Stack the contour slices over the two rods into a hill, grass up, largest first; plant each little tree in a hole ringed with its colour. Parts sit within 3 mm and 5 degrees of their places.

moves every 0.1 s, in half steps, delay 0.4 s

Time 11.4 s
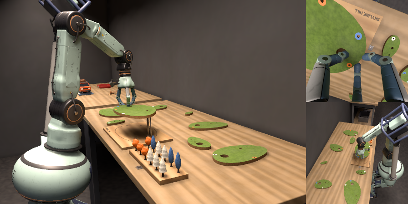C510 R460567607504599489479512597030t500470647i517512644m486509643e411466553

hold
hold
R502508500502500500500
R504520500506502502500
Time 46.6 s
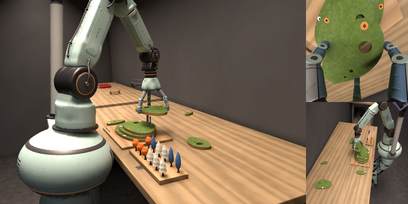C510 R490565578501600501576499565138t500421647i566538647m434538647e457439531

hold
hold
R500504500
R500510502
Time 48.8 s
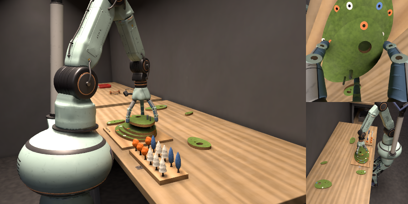C510 R481577575500600500585500552138t500420647i566537648m434537648e456441534

Rt500499500i501501500m499501500
Rt500497500i503502500m497502500
hold
hold
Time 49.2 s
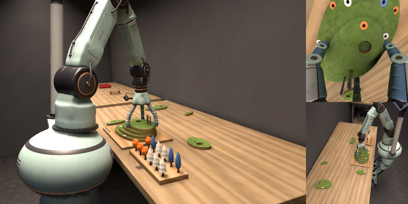C510 R481582575500600500585500552138t500420647i566537648m434537648e459444538

Rt500501500m499501500
Ri501501499m499501499
Rm499501499
hold
Ri501501500m499501500
R500498500
R500486500
R502470502
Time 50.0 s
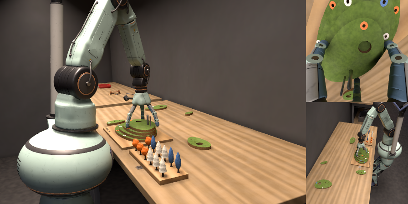C510 R481582575500600500585500552142t500418646i570540647m430540647e459444538

R508450508500504502500
R516436518500510502500
R535436537500520500500
R553444559500532500500t500506500i495497500m505497500
R567466573500540500500t500513500i490494500m510494500
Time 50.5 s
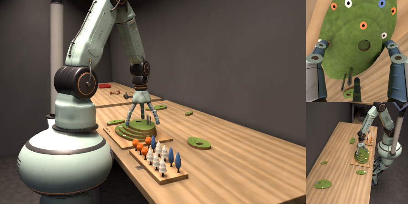C510 R481579575500600500585500552142t500418646i571541647m429541647e458442536

R574488581500542500500t500512500i491495499m510494499
R576498583500544500500t500509500i491495499m509495499
R576500583500544498500t500506500i491495500m509495500
R576502583500544498500t500505500i496498500m504497500
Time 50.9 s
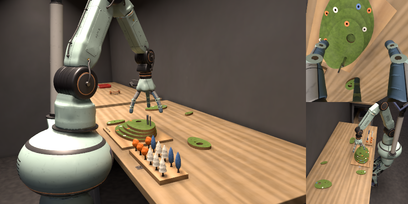C510 R488565583500600500592500539142t500419647i569540647m431540647e456440533

R576502585502544498500t500505500i496498500m504497500
R576502583502544498500t500496500i497498500m503498500
R574502581502544498500t500500501i491495501m509495501
R570500577502542500500t500503500i499499500m501500500
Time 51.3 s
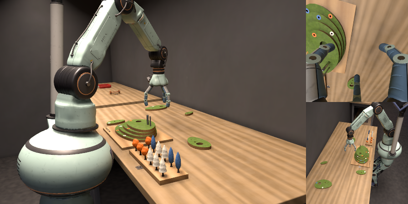C510 R504563601499600500600501506116t500433647i557533647m443533646e465449544

R561500567500536500500t500503500i499499500m501500500
R547502551500526498500t500506500i496498500m504498500
R529502531502516498500t500502500i502501500m498501500
R512498516502508498500
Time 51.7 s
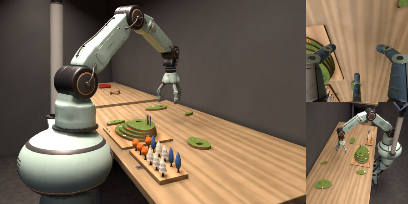C510 R520563620499600500596500472107t500434647i552530647m449529647e474465556

R504498504t500499499
hold
hold
hold
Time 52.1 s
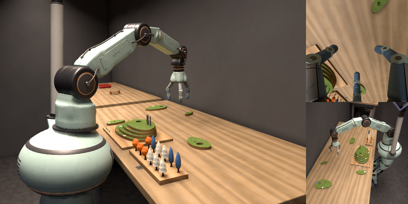C510 R530564631499600500588501453099t500440647i549528647m452528647e480480564

hold
B500501500
B500504500
B500508500
B500512500
B500516500
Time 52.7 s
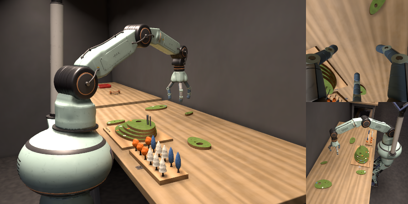C510 R531563632500600500588500452105t500439646i552530647m448530647e480481564

B500519500
B500522500
B500524500
B500527500
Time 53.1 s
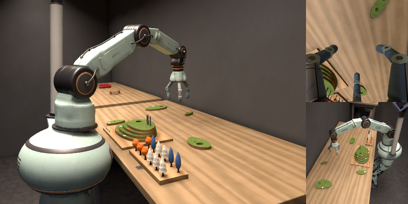C510 R529563635500600500588500452105t500439646i552530647m448530647e479481567

B500529500
B500532500
B500533500
B500535500
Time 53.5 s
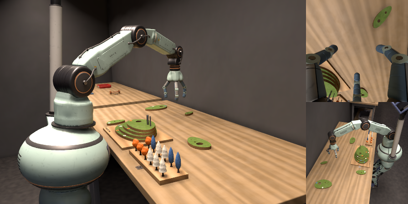C510 R525563644500600500588500452105t500439646i552530647m448530647e475481576

B500536500
B500537500
B500538500
B500538499
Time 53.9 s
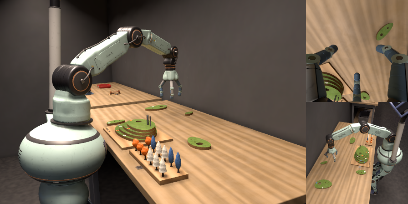C510 R520563657500600500588500452105t500439646i552530647m448530647e470481588

B500538499
B499539500
B499538500
B500537500
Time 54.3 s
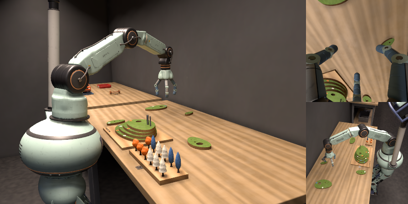C510 R513563673500600500588500452105t500439646i552530647m448530647e463481603

B500535500
B500534500
B500532500
B500530500
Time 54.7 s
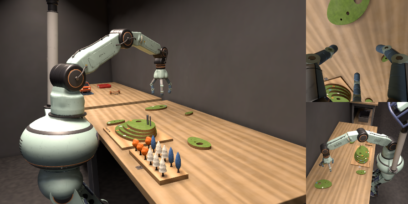C510 R506563688500600500588500452105t500439646i552530647m448530647e456481619

B500528500
B500526500
B500522500
B500519500
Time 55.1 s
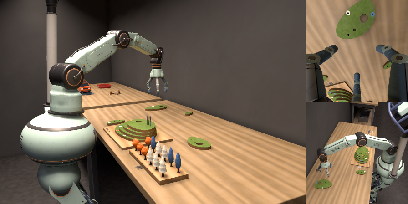C510 R500563702500600500588500452105t500439646i552530647m448530647e450481633

B500517500
B500513500
B500510500
B500506500
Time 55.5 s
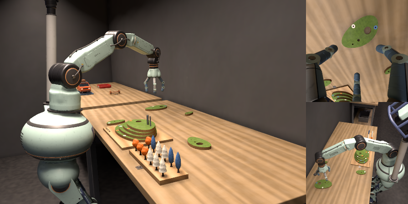C510 R496563712500600500588500452105t500439646i552530647m448530647e446481643

B500503500
hold
hold
hold
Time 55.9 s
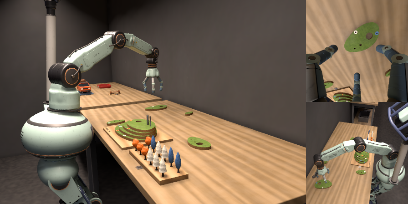C510 R494563717500600500588500452105t500439646i552530647m448530647e443481649

hold
R500516506
R500534510
R498554508
R500566504
